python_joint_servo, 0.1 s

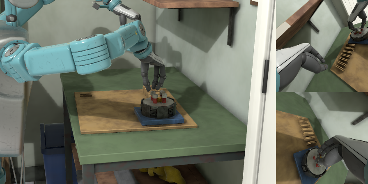R joints 142 67 -115 118 84 -61 37, 551 -280 121, -1 -1 -100, 96 27 -1, 17, tips 15 31 124, 24 62 126, 6 63 125. L joints 145 26 -110 89 -72 44 -159, 622 25 236, 13 -12 -98, -73 66 -18, 1, tips 16 -35 124, 16 -59 125, 7 -43 74. Torso joints 139. Base. Camera -154 -1614 561, 42 86 -29, 90 -44 1
right.servo_j([2.484, 1.172, -2.005, 2.052, 1.463, -1.061, 0.646])
right.gripper.move(0.017)
right.move_thumb(0.015, 0.031, 0.124)
right.move_index(0.024, 0.062, 0.126)
right.move_middle(0.006, 0.063, 0.125)
left.servo_j([2.526, 0.450, -1.927, 1.550, -1.263, 0.766, -2.766])
left.gripper.move(0.001)
left.move_thumb(0.016, -0.035, 0.124)
left.move_index(0.016, -0.059, 0.125)
left.move_middle(0.007, -0.043, 0.074)
torso.move(0.139)
base.move(0.000, 0.000, 0.000)

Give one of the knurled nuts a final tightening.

right.servo_j([2.423, 1.190, -1.975, 1.907, 1.795, -0.973, -0.004])
right.move_thumb(0.014, 0.031, 0.124)
right.move_middle(0.006, 0.063, 0.126)
left.servo_j([2.521, 0.449, -1.930, 1.550, -1.265, 0.762, -2.765])
left.move_thumb(0.016, -0.034, 0.124)
torso.move(0.141)
